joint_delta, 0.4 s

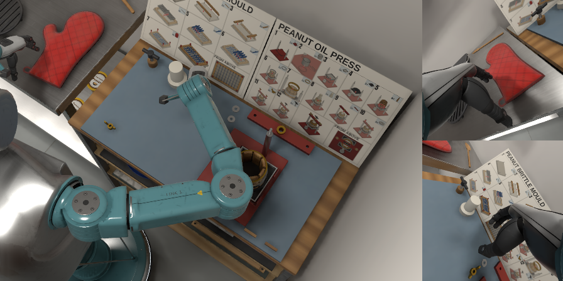R joints 82 60 -85 108 59 -55 35, 527 -262 157, 2 -4 -100, 94 33 0, 57, tips 15 10 124, 24 83 125, 6 83 126. L joints 11 39 -8 134 28 -93 30, 415 281 122, 0 0 -100, -100 0 0, 96, tips 15 12 123, 21 -106 124, 4 -106 125. Torso joints 362. Base. Camera -57 -578 1387, 34 16 -92, 42 -91 -1

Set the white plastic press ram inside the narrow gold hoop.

R492331503362470500533501t500500500i500500500m500501500 L500500501500501500500500t500500500m500500500 B500500500
